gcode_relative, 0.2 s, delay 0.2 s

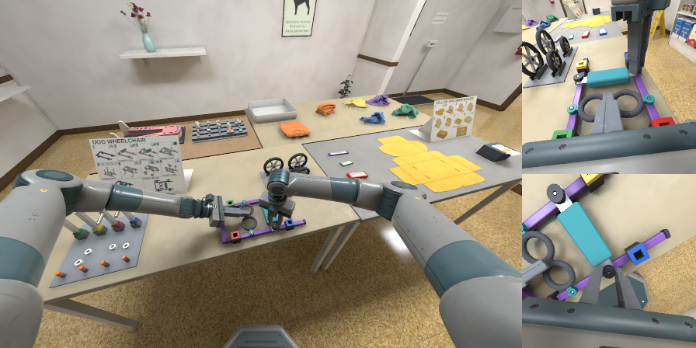R 535 -59 43, -1 0 -100, -44 -90 0, 27. L 591 65 43, 22 -85 -48, -97 -26 0, 0. Base. Head 0 43. Camera 138 0 710, 73 0 -68, 0 -100 0

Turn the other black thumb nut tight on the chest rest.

T1 G91 G1 X0.8 Y0.4 Z0.4 A-0.5 B0.0 C-24.1 S0.0
